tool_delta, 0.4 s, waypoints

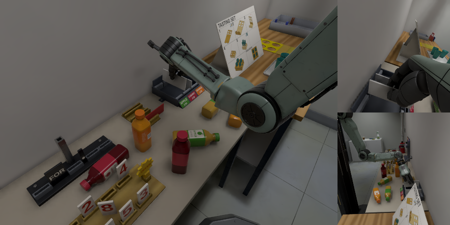R 34 501 790, -23 93 29, 68 -6 73, 0, tips 19 46 149, 31 63 150, 8 64 149, -14 51 67. Base. Camera 606, 1 68 74, 100 -2 0

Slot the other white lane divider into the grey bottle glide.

R502501506497499501500t502519493i498492497m500494498r500500500
